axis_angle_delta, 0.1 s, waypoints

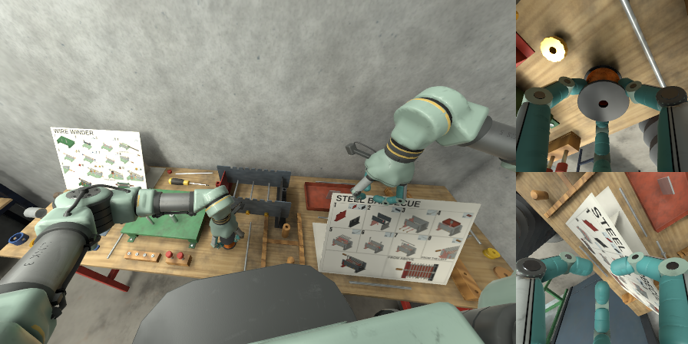R 342 -355 1128, 1 0 -100, 15 -99 0, 24, tips 0 -20 132, 17 10 133, -17 10 132. L 408 50 870, 0 0 -100, -33 -94 0, 41, tips 0 29 146, 24 -14 146, -25 -14 146. Base. Camera 106 -16 1522, 68 -11 -72, -16 -99 0

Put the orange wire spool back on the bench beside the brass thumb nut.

right position: -0.1 0.0 0.0; rotation: 0.13 0.56 0.82 0.4; gripper: 2.5; thumb: 0.0 0.0 -0.1; index: 0.0 0.0 0.0; middle: 0.0 0.0 0.0
left position: 0.0 0.0 -0.8; rotation: -0.13 -0.36 -0.92 0.4; gripper: 2.6; thumb: 0.0 -2.2 -0.9; index: -2.5 1.8 -1.4; middle: 2.4 1.7 -1.3
base: 0.0 0.0 0.0
